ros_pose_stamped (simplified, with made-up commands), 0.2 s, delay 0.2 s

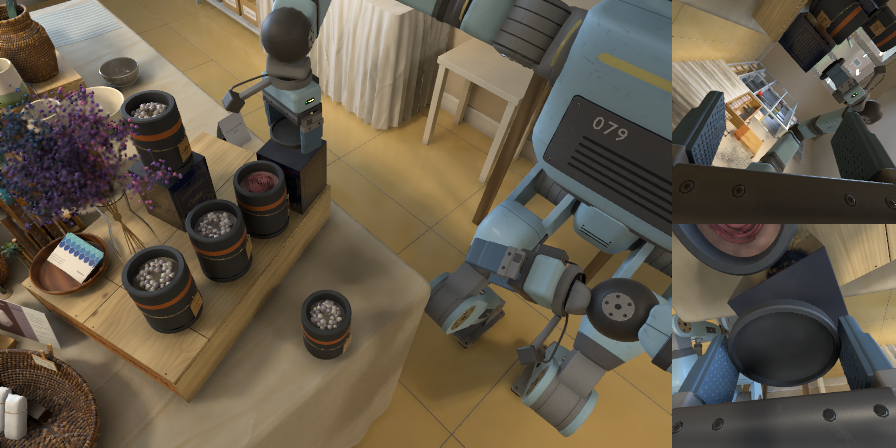R 480 -455 1018, 0 0 -100, 0 -100 0, 86. L 422 -62 980, 10 -92 -37, 56 -25 79, 94. Camera 841 47 1515, -43 -46 -78, -75 67 2
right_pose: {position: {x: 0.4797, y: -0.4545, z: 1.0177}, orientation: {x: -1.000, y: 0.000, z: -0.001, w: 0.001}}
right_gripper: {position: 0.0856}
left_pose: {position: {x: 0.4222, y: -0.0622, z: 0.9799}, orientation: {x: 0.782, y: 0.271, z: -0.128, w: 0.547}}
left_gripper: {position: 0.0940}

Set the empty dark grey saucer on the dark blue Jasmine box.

right_pose: {position: {x: 0.4794, y: -0.4671, z: 0.9855}, orientation: {x: -1.000, y: 0.000, z: -0.001, w: 0.001}}
right_gripper: {position: 0.0699}
left_pose: {position: {x: 0.4225, y: -0.0621, z: 0.9797}, orientation: {x: 0.781, y: 0.271, z: -0.129, w: 0.547}}
